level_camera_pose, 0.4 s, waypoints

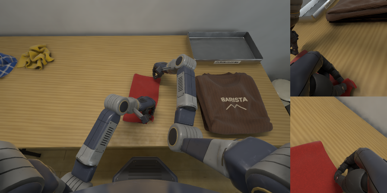R 60 645 485, -22 97 -11, -42 0 91, 0, tips 16 54 121, 16 61 124, 7 44 67, -10 40 59, -21 40 53. L 26 644 266, 18 97 -16, -67 1 -74, 0, tips 17 -39 123, 16 -54 125, 6 -45 63, -10 -41 57, -22 -41 51. Base. Head 0 60. Camera 1483, 0 87 50, 100 0 0
R515661371478597489458500591000t500500500i500500500m500500500r500500500l500500500 L507661316518597484433501426000t500500500i500500500m500500500r500500500l500500500 B500500500 E500500

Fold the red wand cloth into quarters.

Rt499490504i500494502m500500507r500500507l500499507 L506660316518597484433501426000t503465481i508537477r500499500
